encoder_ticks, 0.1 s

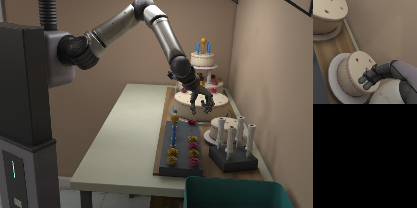R joints 136 28 -79 108 100 -55 -112, 235 -581 141, 1 0 -100, 81 -58 0, 36, tips 13 15 104, 20 64 105, 5 64 105, -8 34 55. Torso joints 774. Base. Camera -799 -1044 547, 80 51 -32, 54 -84 3
3599,2364,1153,3277,3184,1423,778,36,13,15,104,20,64,105,5,64,105,-8,34,55,774,0,0,2048

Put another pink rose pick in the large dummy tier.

3617,2468,1080,3248,3180,1376,719,36,13,15,104,20,64,105,5,64,105,-8,34,55,774,0,0,2048
